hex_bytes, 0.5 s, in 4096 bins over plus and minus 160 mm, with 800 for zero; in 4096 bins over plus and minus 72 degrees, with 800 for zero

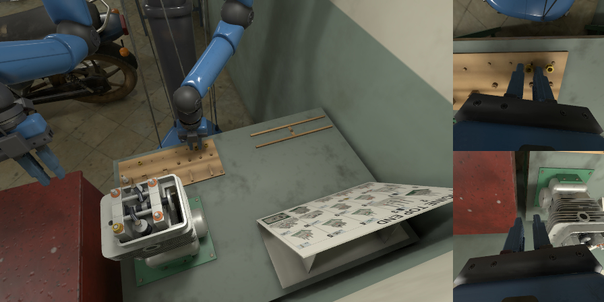R -368 439 223, 22 91 -36, 85 0 52, 20. L -108 687 471, 0 100 0, 99 0 11, 20. Base. Camera 714, 0 84 54, 100 -1 0

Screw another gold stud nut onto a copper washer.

800800800800800800C9E80080087E8008007E4E9A800800800
